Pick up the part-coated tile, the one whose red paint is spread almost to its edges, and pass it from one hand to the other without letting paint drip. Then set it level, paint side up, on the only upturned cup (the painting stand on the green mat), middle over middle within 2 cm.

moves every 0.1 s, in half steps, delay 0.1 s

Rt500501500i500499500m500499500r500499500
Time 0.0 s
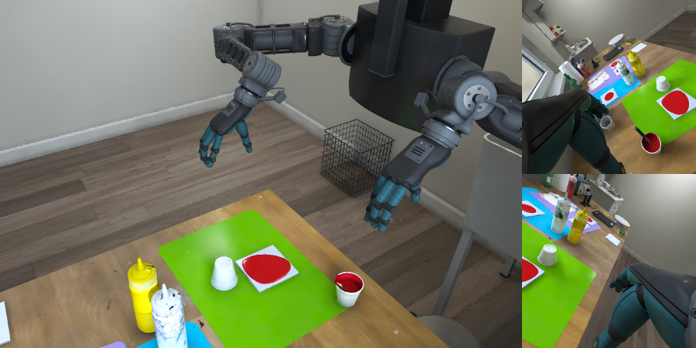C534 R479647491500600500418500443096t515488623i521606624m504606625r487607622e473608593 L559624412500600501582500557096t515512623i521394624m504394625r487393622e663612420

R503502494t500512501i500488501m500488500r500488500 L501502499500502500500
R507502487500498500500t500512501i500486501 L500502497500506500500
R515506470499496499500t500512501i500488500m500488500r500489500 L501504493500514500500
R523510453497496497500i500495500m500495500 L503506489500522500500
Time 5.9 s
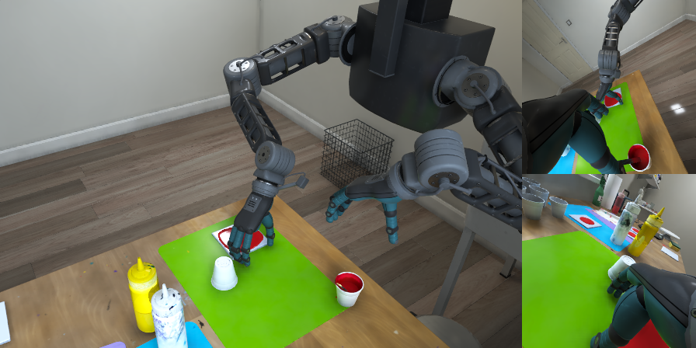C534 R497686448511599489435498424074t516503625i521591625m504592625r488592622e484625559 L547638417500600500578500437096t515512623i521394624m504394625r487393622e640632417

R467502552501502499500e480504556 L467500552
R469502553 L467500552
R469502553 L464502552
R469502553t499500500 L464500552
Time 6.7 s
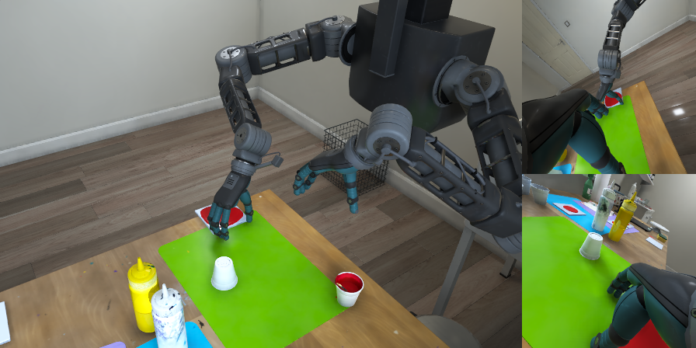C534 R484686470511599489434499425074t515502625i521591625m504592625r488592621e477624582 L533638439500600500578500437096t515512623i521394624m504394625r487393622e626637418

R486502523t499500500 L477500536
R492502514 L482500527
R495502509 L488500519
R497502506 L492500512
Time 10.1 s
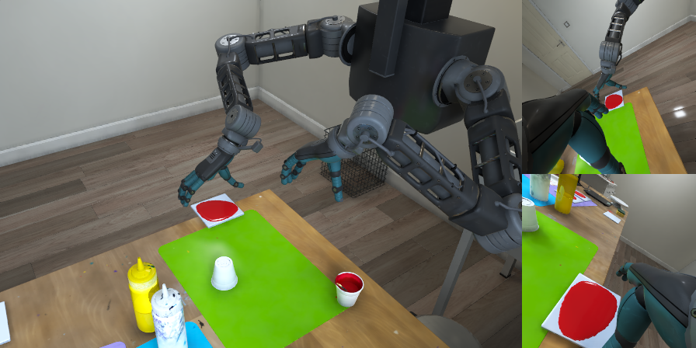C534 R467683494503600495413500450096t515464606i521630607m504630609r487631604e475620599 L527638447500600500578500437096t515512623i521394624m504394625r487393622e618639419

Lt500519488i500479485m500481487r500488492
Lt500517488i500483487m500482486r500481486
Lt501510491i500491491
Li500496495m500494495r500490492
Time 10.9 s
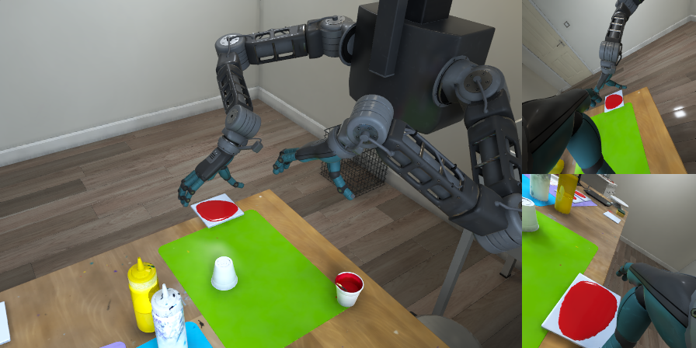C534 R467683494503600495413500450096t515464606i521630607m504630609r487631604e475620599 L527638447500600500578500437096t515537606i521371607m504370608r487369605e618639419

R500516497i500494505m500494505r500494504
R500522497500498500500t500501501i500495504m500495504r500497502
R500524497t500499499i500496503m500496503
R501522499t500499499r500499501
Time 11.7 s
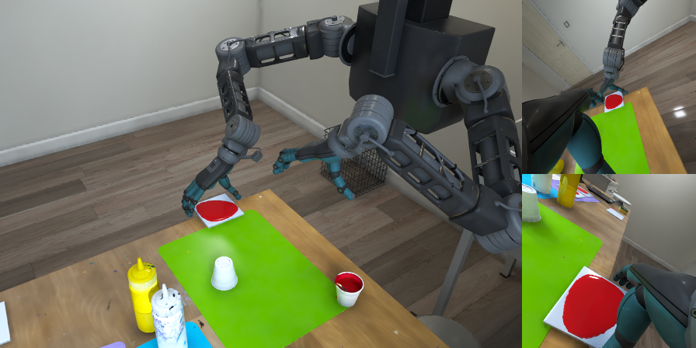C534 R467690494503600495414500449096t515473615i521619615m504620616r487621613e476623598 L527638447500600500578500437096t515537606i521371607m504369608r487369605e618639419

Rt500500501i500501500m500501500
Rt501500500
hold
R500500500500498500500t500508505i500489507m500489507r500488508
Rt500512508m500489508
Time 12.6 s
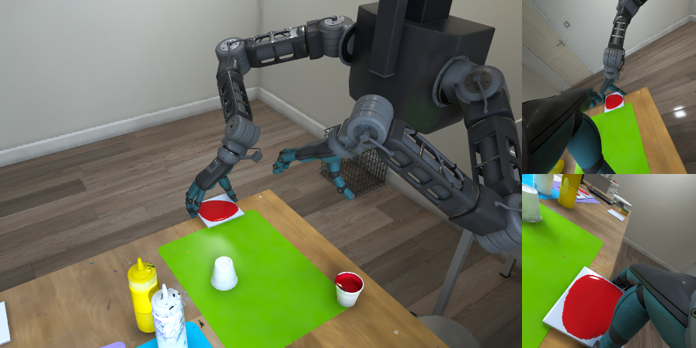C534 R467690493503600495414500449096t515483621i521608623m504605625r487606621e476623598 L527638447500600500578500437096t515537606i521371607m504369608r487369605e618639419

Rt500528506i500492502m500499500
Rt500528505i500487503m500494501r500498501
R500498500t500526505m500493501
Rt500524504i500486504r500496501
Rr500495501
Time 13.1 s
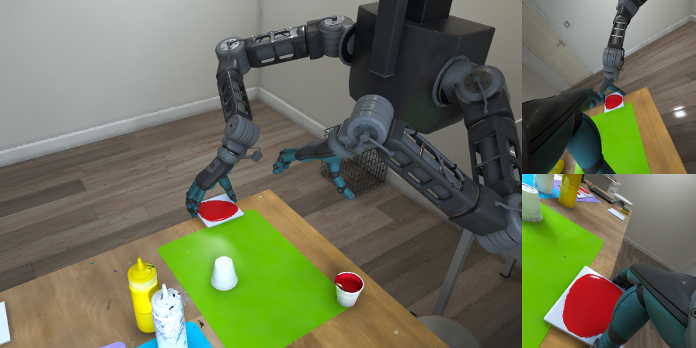C534 R467690494504600495414501448096t515488623i521609622m504606624r487609621e476622598 L527638447500600500578500437096t515537606i521371607m504369608r487369605e618639419

hold
hold
Ri500497501m500490501r500491502
Rr500490502
Rt500523504
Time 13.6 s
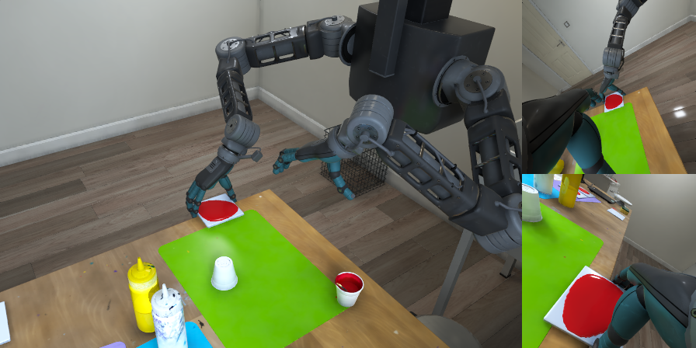C534 R467690494504600495414501449096t515488623i521610622m504606624r487608620e476622598 L527638447500600500578500437096t515537606i521371607m504369608r487369605e618639419

Rt499523504i500495502
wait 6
R499498499
R499496499 L500500503500502500500
R500492500 L500502503500504500500
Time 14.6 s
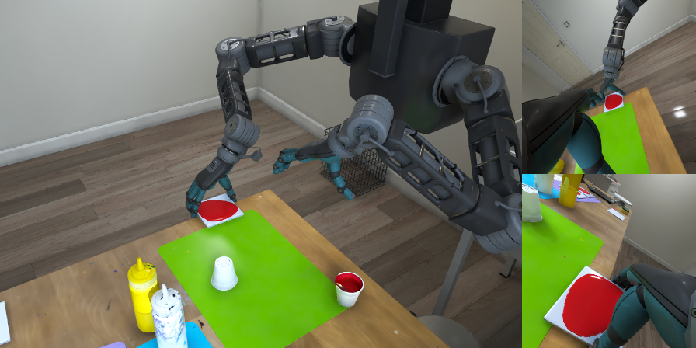C534 R467690494504600495414501448096t515488623i521610622m503606624r487608620e476622598 L527638447500600500578500437096t515537606i521371607m504369608r487369605e618639419

R500490500 L499502504500504500500
R500486500 L499504504500506500500
R500482500 L497504506500510500500
R500476500 L497506509501512499500
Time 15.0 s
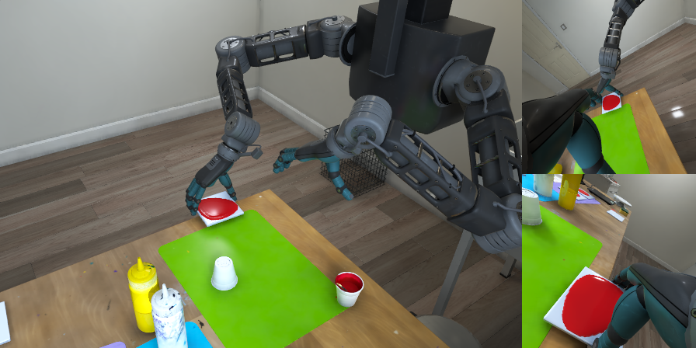C534 R467688494504600495414500448096t516488623i521610622m503606624r487607620e476622599 L527638448499600500575500434096t515537606i521371607m504369608r487369605e617639419

R500470497499496499500 L496508513501516499500
R503466494499492499500 L495510517501522499500
R504464490497486500500 L492512520500526500500
R507466484497482500500 L492514520501530499500
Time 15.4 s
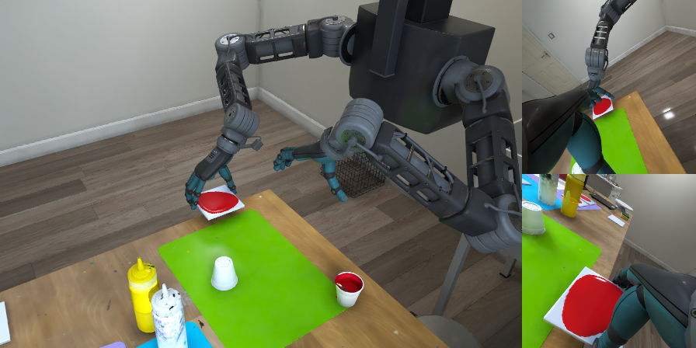C534 R468681493504600494416501445096t516488623i521610622m503606624r487607620e475619599 L526640451500600501565501424096t515537606i521371607m504369608r487369605e614640420

R509470481499478499500 L492516523501532499500
R509476481500476500500 L491514524501532499500
R508480480500474500500 L491516524501532499500
R509482479499474499500 L491516524501532499500
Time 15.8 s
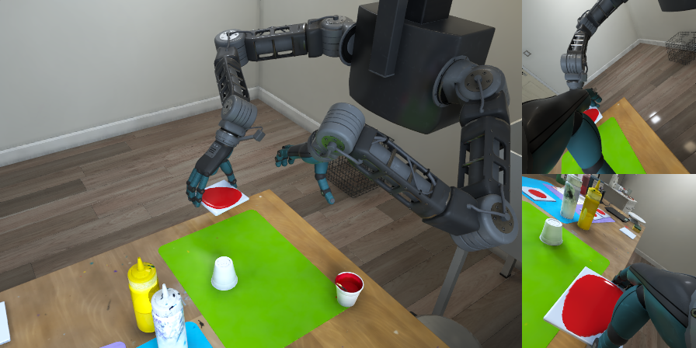C534 R470676489505600494427500432096t516488623i521610622m503606624r487607620e474616599 L524643456501600502546501411096t515537606i521371607m504369608r487369605e608641422

R511484477499474499500 L488518524500532497500
R511488480499474499500 L485516524499532499500e466490506
R509488479499474499500 L482518527501532499500e470480499
R509490479499474499500 L481518526501532499500e469474498
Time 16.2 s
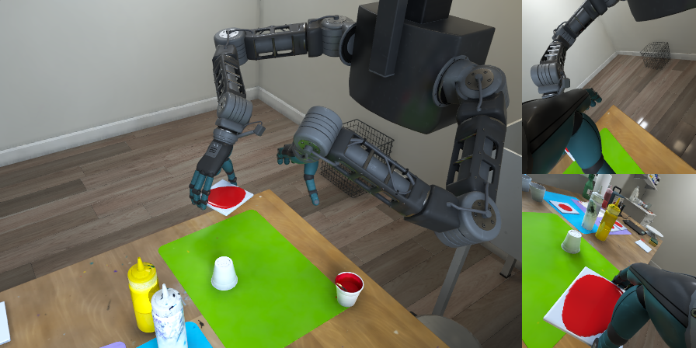C534 R472673485507600495441500419096t516488623i521610622m503606624r487607620e474615598 L522647461503600501523500403096t515537606i521371607m504369608r487369605e601641424

R509490479500474500500 L477520527501532499500e463478504
R508490480500474500500 L471522528501532499500e455482512
R511492480499474499500 L461526529499532499500e445478517
R511494480499474499500 L450528529499530499500e440476523
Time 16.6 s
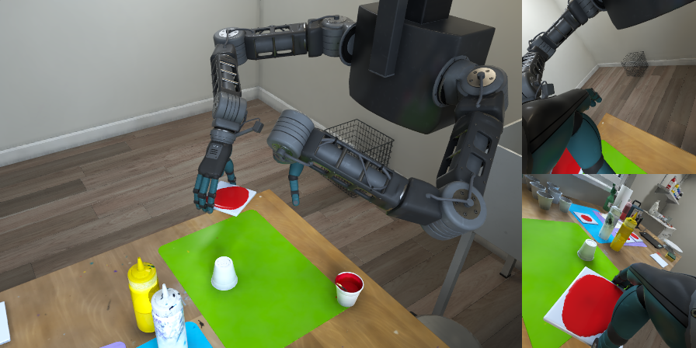C534 R474671480508600496458500409096t516488623i521610622m503606624r487607620e474613595 L516652467505600501500501400096t515537606i521371607m504369608r487369605e592636425

R509494481500474500500 L441528524500522500500
R508492483500478500500 L438526518500514500500
R507492484499482499500 L445522514500506500500
R505494489499486499500 L455516510
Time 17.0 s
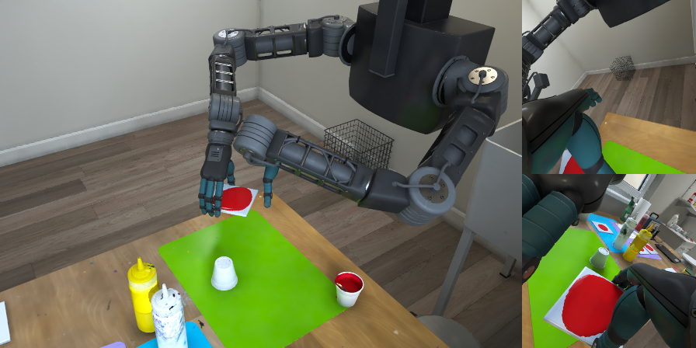C534 R476669476509600498475500403096t516488623i521610622m503606624r487607620e474613592 L504658472506600500485501401096t515537606i521371607m504369608r487369605e579633431

R503498491500490500500 L470510505
R503498494500494500500 L483504503
L492502500
R500500500
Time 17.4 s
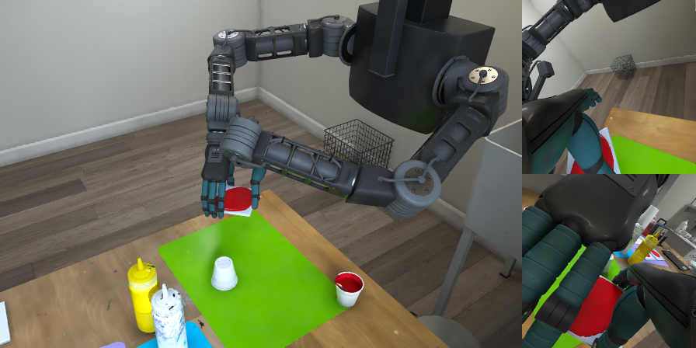C534 R477669475509600498482500402096t516488623i521610622m503606624r487607620e474613590 L499660473506600500485501401096t515537606i521371607m504369608r487369605e573631436

L500500500
hold
Lt500496504i500506505m500506505r500505504
L496506499t500490509i500508507m500508507r500506505
L490512499t500493505i500503502m500502501
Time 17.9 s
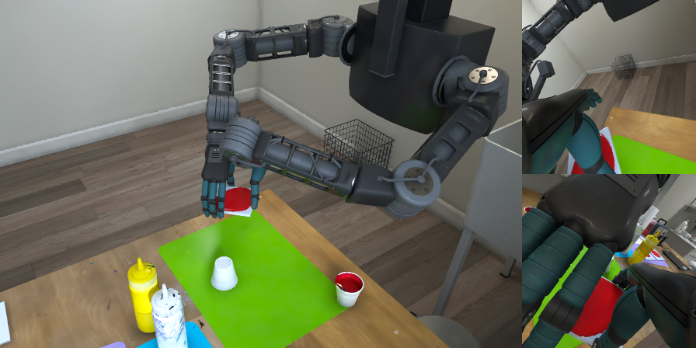C534 R477669475509600498482500402096t516488623i521610622m503606624r487607620e474613590 L498660473505600500485501401096t515535608i521374610m504373611r487372607e573631436

L483520500500502500500t501500500i500503503m500504503r500504503
L479524502t500499500i500503503m500504503r500504504
L477526501500502500500t500499502
L479528499t500497503m500502502
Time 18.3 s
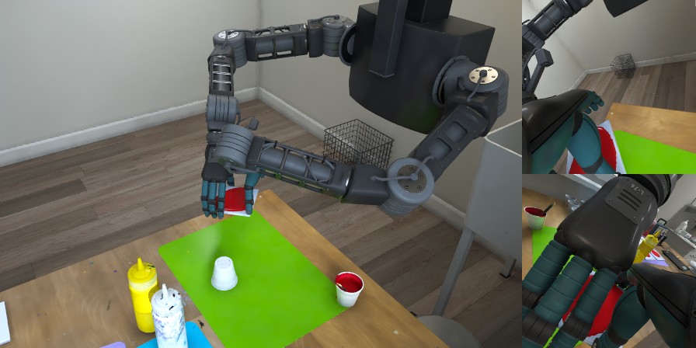C534 R477669475509600498482500402096t516488623i521610622m503606624r487607620e474613590 L495664473506600500484501401096t515530612i521379614m504378615r487378612e571632438

L484528499t500498502e489496509
L489524500t500495502i500505502m500502501e494494503
L494518500t500485506i500511504m500506502e500492497
L497512500t500500499i500499500m500499500e500494497
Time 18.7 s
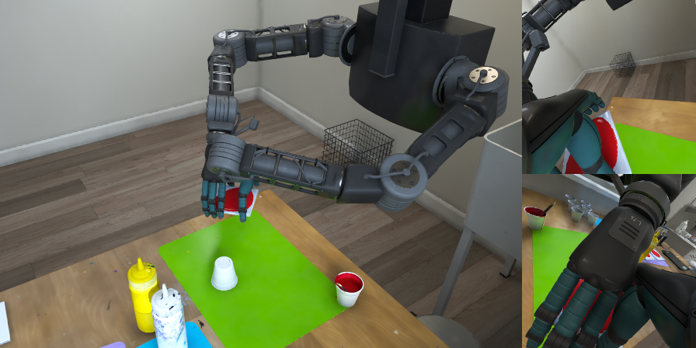C534 R477669475509600498482500402096t516488623i521610622m503606624r487607620e474613590 L492670473506600500483501401096t515525616i521383617m504381617r487379613e568631440

Lt500504498i500495498m500498499e500496497
Lt500507497
hold
R500498500
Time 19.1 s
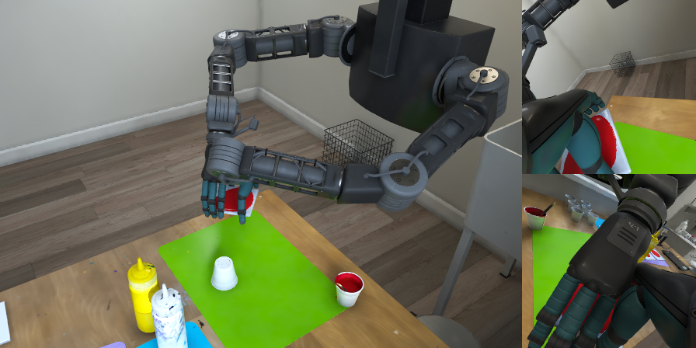C534 R477669475509600498482500402096t516488623i521610622m503606624r487607620e474613590 L491671473505600500483501401096t515526615i521380616m504380616r487379613e568630440

Lt500498502i500506504m500505504r500508505
Lt500488507i500512508m500511508r500514508
L499498501500502500500i500512508m500512508r500513507
Li500515506m500513505r500513504
Lt500499501i500504502m500501500r500505501
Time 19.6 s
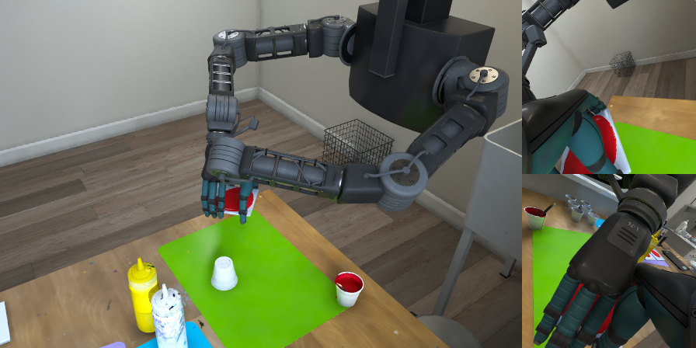C534 R477669475509600498482500402096t516488623i521610622m503606624r487607620e474613590 L491671473505600500483501401096t515517621i521389622m504389624r488391620e568630440

Lt500500498i500504501m500499498
Lt501496500m500498499r500501500
Lt501492502i499510503m500507502
Lt500487504m500508502r500502501
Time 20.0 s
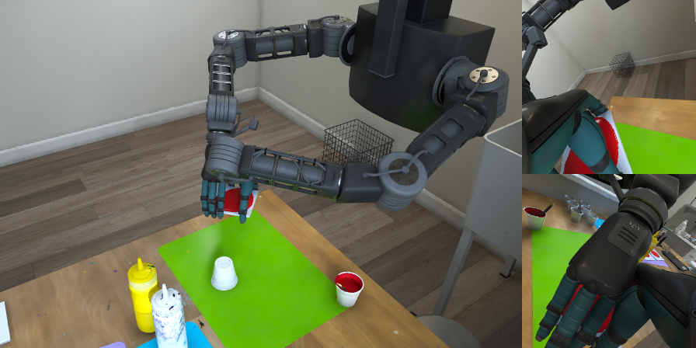C534 R477669475509600497481499402096t517489623i520611622m503606624r486608620e474613590 L491670473506600500482501402096t515518619i521394624m504392624r488396621e568630440

L500498497t500487504
Lt500487503i499510502
Lt500487503i499511503m500503500
Lt500486503i499512503m500504500
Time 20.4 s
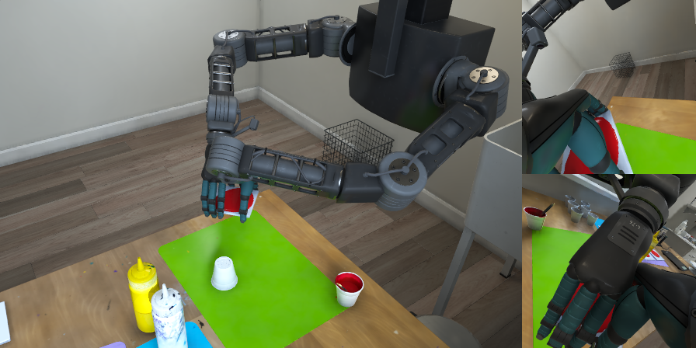C534 R477669475509600498481499402096t517489623i520611622m503606624r486608620e474613590 L491670473505600500482501402096t515516621i521394624m504397625r487396622e568630440

hold
Lt500485503i499513503m500505500
Rt498517503i500496501m501493501r501493502
Rt499506501i500499500m500498500r500498501
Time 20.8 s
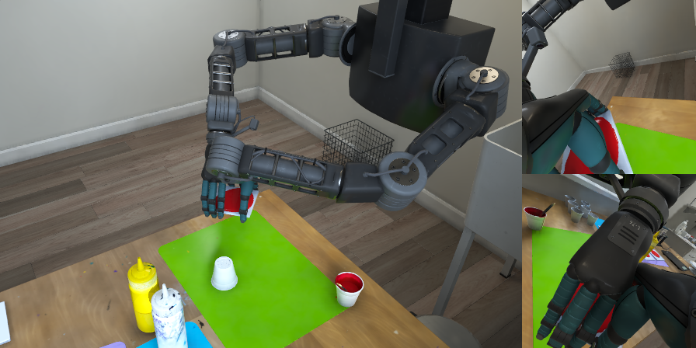C534 R477669475509600498481499402096t517489623i520611622m503606624r486608620e474613590 L491670473506600500482501402096t515515621i521394624m504397625r487396622e568630440

Rt500499500i500501499m500501500r500501500
Rt500497499i500503498m500503499r500503499
Rt500496499i500505497m500504499r500504498
Rt499487493i500515488m501512492r501511493
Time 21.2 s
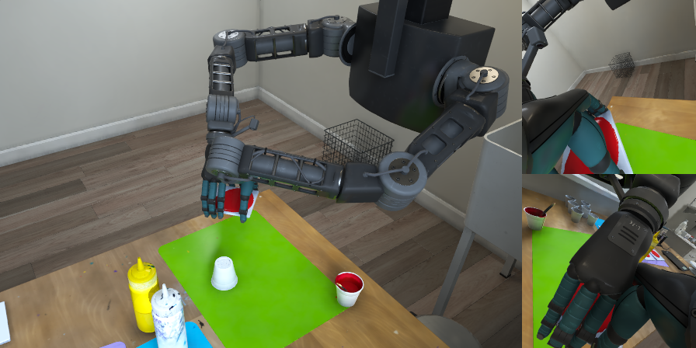C534 R477669475509600498481499402096t517486623i520612620m503609624r486610620e474613590 L491670473506600500482501402096t515515621i521394624m504398625r487396622e568630440

R500500500t502485491i500511492m501515490
Rt499490493i501503498m501509494r501508494 Lt498485503i500512503m501505501
Rt497497497m500502499r500503498
Rt497500499i500497503r500501499
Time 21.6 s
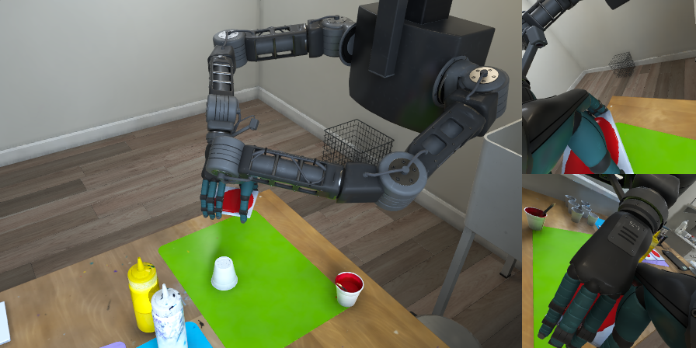C534 R477669475509600498482500402096t518472615i521624612m504623615r487621613e474613590 L491670473506600500483501402096t516515621i521394624m504398625r487396622e568630440

hold
hold
hold
R494496500
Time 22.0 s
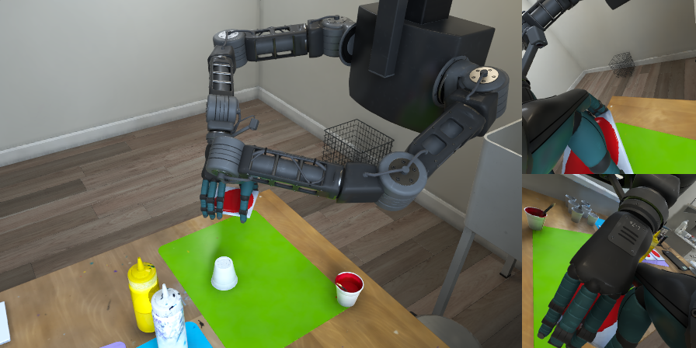C534 R477669475509600498482500402096t515473614i521621615m504622616r487622612e474613590 L491670473506600500483501402096t515515621i521394624m504398626r487396622e568630440

R487492502
R475484506
R465478511 Li499511503r501503501
R459470516500504500500
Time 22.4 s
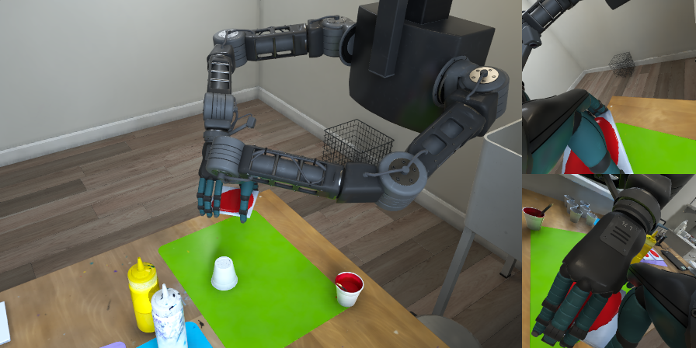C534 R475667475509600498482500402096t514473614i521621615m504622616r487622612e474613591 L491670473506600500483501402096t515515621i521394624m504398626r487396622e568630440

R461464524500510500500
R467462532500514500500 L500500500501498501500
R475462540500518500500 L499500499
R484464543500520500500e501476542 L498500493500494500500
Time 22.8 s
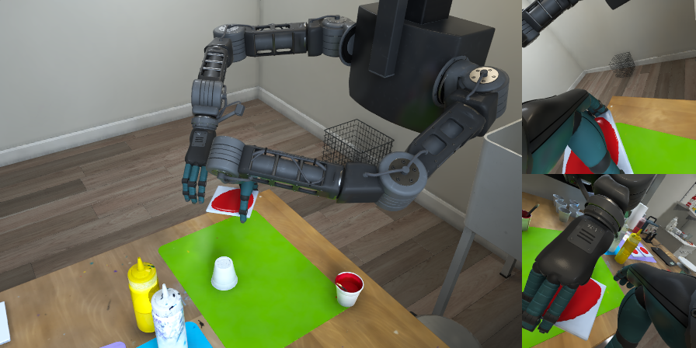C534 R467660480509600497476500403096t514473614i521621615m504622616r487622612e473610596 L491670473505600500483501401096t515515621i521394624m504398626r488396622e568630440

R491468541501522501500e502476541 L497498489500492500500
R495474534501518501500e502480530 L498498482500486500500
R499482527501514499500 L498500476499480501500
R502488518501510499500 L496498469499476501500
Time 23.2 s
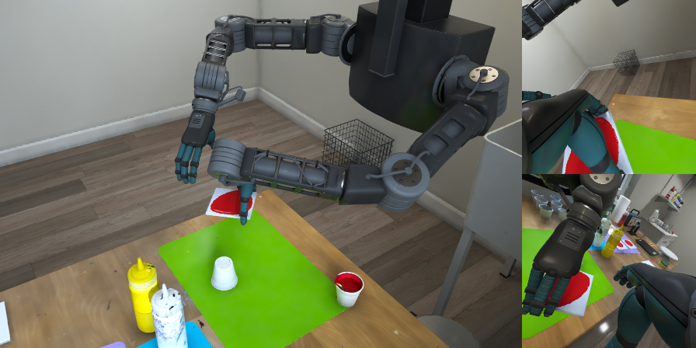C534 R464653489508600496462500408096t514473614i521621615m504622616r487622612e474605604 L491670471505600501489501401096t515515621i521394624m504398626r488396622e569630439

R500490511500506500500 L495496465500472503500t498484503i499510503r500502500
L493498461501470501500
L495500459501468501500
L495500459500468503500
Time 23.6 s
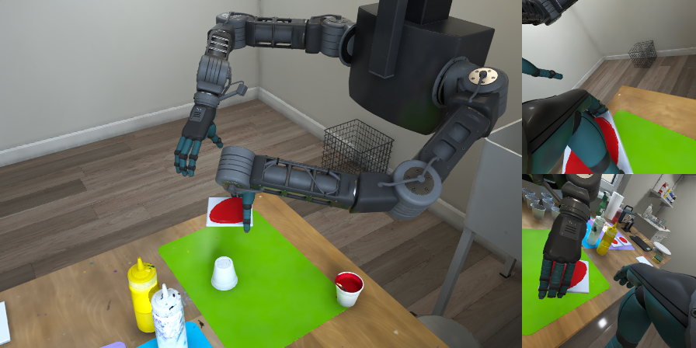C534 R464651491508600496457500410096t514473614i521621615m504622616r487622612e474604607 L490670463504600502509501400096t515515621i521394624m504398626r488396622e574631434

L495500459499468501500
L495500459499468501500m500506501r501504501
L493498461500468503500e526498481
L495498462500468503500e526496481
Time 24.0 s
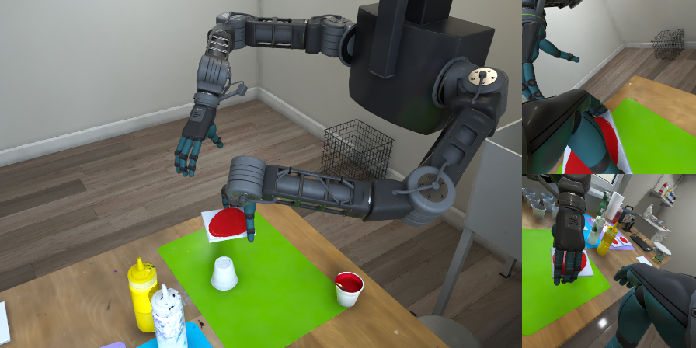C534 R464651491508600496457500410096t514473614i521621615m504622616r487622612e474604607 L489670455503600502533501406096t515515621i521394624m504398626r488396622e580632430

L496500460499468501500
L495500459500468500500
L493500461501468501500
L493500461499470501500
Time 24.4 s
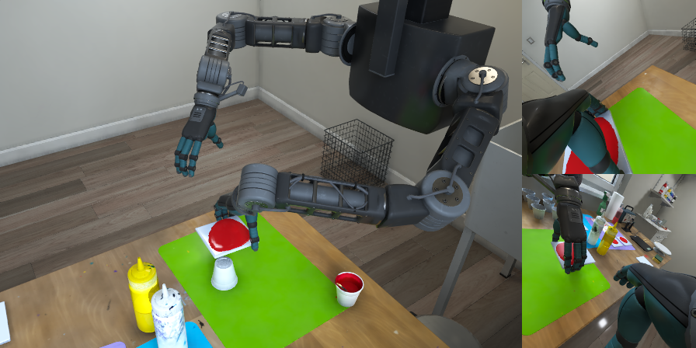C534 R464652491508600496457500410096t514473614i521621615m504622616r487622612e474604607 L488670446502600503554501416096t515515621i521394624m504398626r488396622e585632427

L496500463499470501500
L495500468499474501500
L495504473499478501500
L497508483499486501500
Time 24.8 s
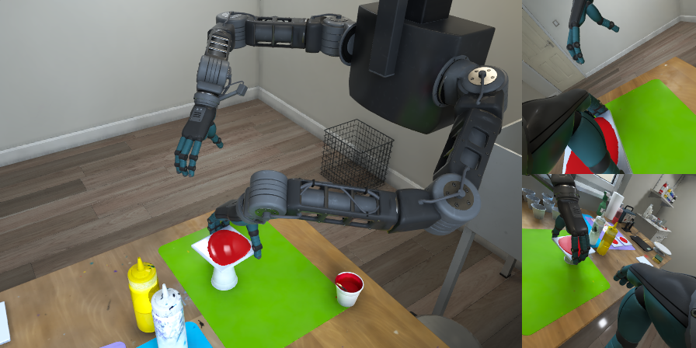C534 R464651491508600496457500410096t514473614i521621615m504622616r487622612e474604607 L486670438501600503571501430096t515515621i521394624m504398626r488396622e589633425

L500512492
L500512497500498500500
hold
L500502500
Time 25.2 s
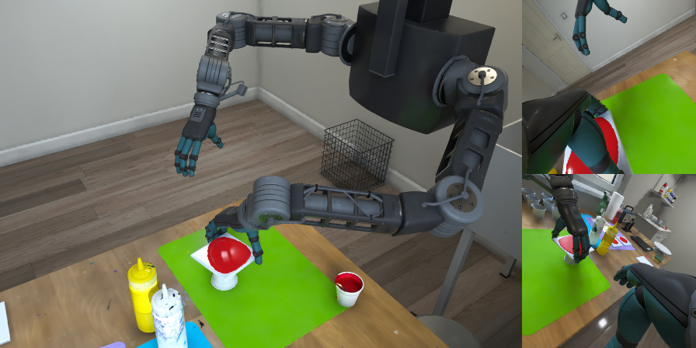C534 R464651491508600496457500410096t514473614i521621615m504622616r487622612e474604607 L486673436500600502576501435096t515515621i521394624m504398626r488396622e591633425

hold
L500500500
hold
hold
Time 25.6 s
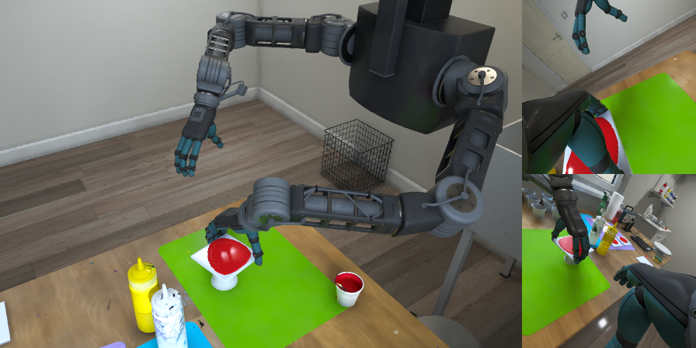C534 R464651491508600496457500410096t514473614i521621615m504622616r487622612e474604607 L486673436500600502576501435096t515515621i521394624m504398626r488396622e591634425

L497504500
L494506500
L492508500
L496508499
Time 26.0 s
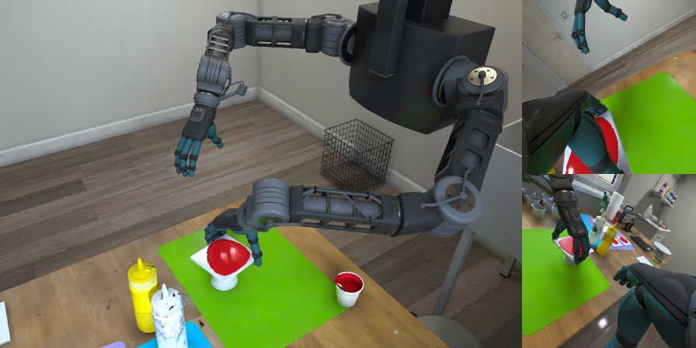C534 R464651491508600496457500410096t514473614i521621615m504622616r487622612e474604607 L486674436500600502576501435096t515515621i521394624m504398626r488396622e590634425

L499508499
L500508500
L500506500
L500506500
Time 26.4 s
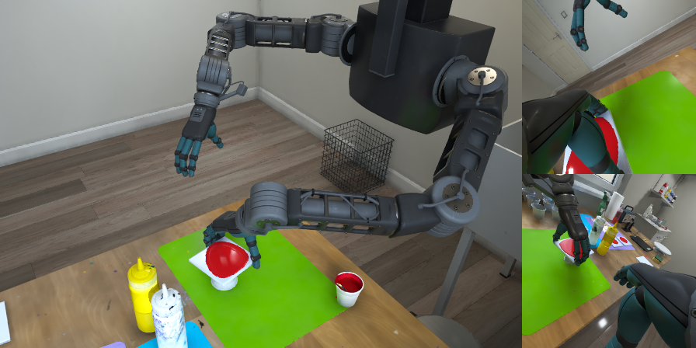C534 R464651491508600496457500410096t514473614i521621615m504622616r487622612e474604607 L485676436500600502576501435096t515515621i521394624m504398626r488396622e589634426

L500506500
L500506500t499484503r499504501
L500498500
L500498500
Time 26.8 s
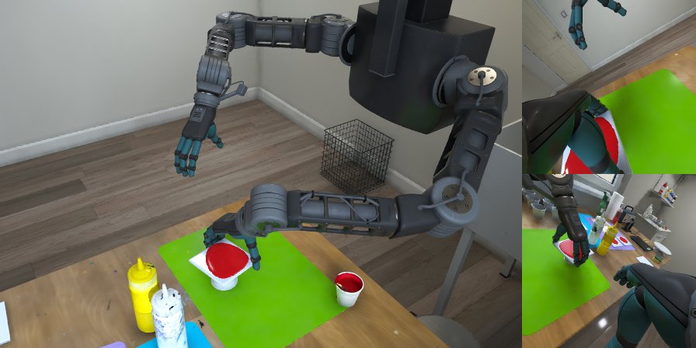C534 R464651491508600496457500410096t514473614i521621615m504622616r487622612e474604607 L485677436500600502576501435096t515515621i521394624m504398626r488396622e590635426

hold
hold
hold
hold
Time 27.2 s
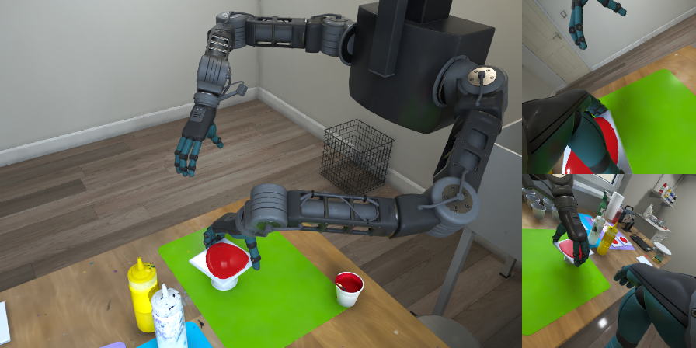C534 R464651491508600496457500410096t514473614i521621615m504622616r487622612e474604607 L485677436500600502576501435096t515515621i521394624m504398626r487396622e590635426

Lt499487503i500508502m500505500r501503501
Lt500495501i500503501m500502500r500501500
Lt500501500i500499500m500499500r500499500
Lt500503499i500497499m500497500r500497499
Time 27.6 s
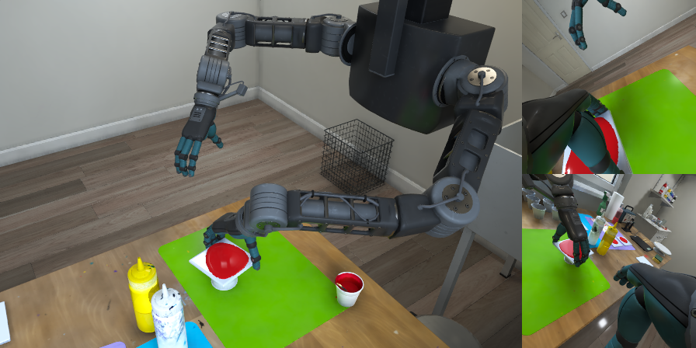C534 R464651491508600496457500410096t514473614i521621615m504622616r487622612e474604607 L485677436500600502576501435096t515516621i521393624m504397626r487396622e590635426

Lt499504497i500495497m500495498r500495498
Lt500510494i500485490m500485491r500486492
Lt502511493i500490492m500487492
Lt499507496i500491493m500488493r500491494
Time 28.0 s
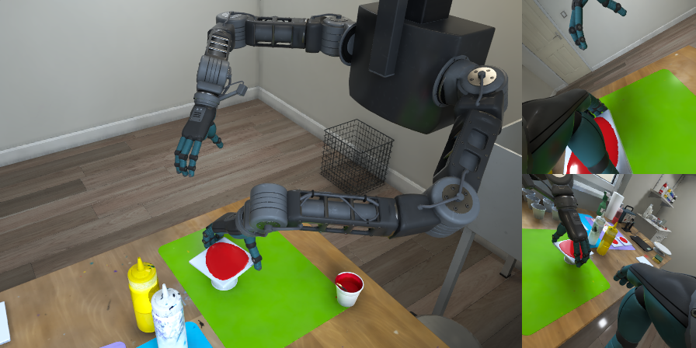C534 R464651491508600496457500410096t514473614i521621615m504622616r487622612e474604607 L485677436500600502576501435096t515522618i521386621m504390623r487389619e590635426

Lt499502498i500496497m500494496r500494496
Li500498499
hold
hold
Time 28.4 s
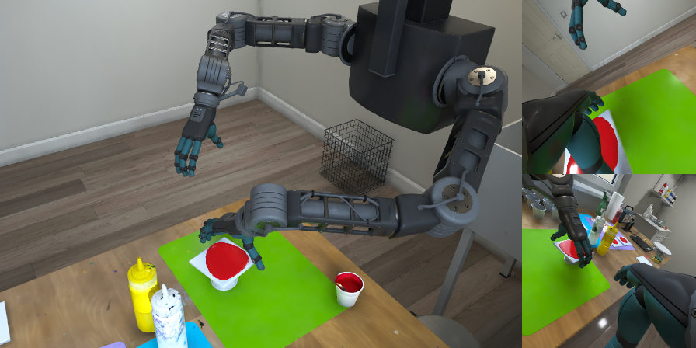C534 R464651491508600496457500410096t514473614i521621615m504622616r487622612e474604607 L485677436500600502576501435096t515529613i521378614m504378615r487378612e590635426

hold
L500496500
L500490500
L500476500
L501464499
L510450498
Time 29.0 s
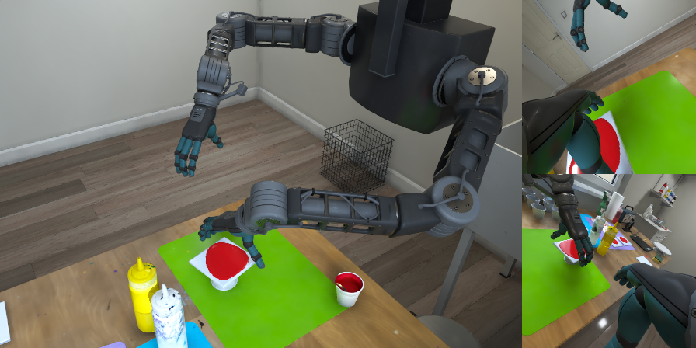C534 R464651491508600496457500410096t514473614i521621615m504622616r487622612e474604607 L485674436500600502576501435096t515529613i521378614m504378615r487377612e589634425

L520442500
L537440499
L552442500
L562450499501502499500
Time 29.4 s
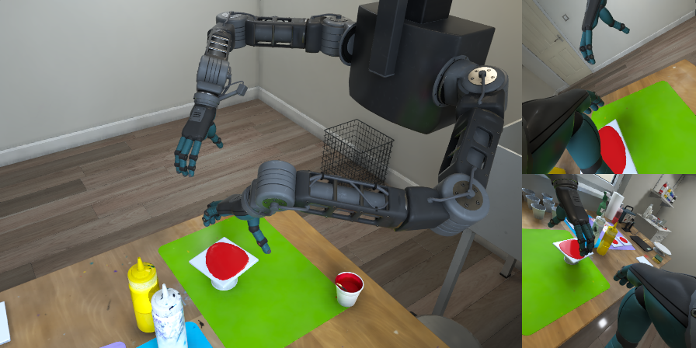C534 R464651491508600496457500410096t514473614i521621615m504622616r487622612e474604607 L489663436500600502576501435096t515529613i521378614m504378615r487377612e593631422

L562462499
L554472499
L542480499
L530486498
